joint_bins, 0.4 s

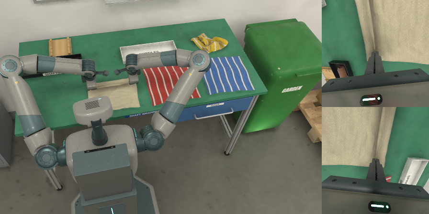R joints 143 44 -123 130 -77 69 -13, 507 -215 889, 33 0 -94, 94 1 33, 2. L joints 127 17 -102 118 -78 76 8, 508 5 889, 33 0 -94, -94 -1 -33, 2. Torso joints 443. Base. Camera -653 -50 2195, 58 -18 -80, -23 -97 5

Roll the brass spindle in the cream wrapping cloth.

127 129 128 133 120 126 135 10 128 127 126 133 120 127 136 0 128 128 128 128
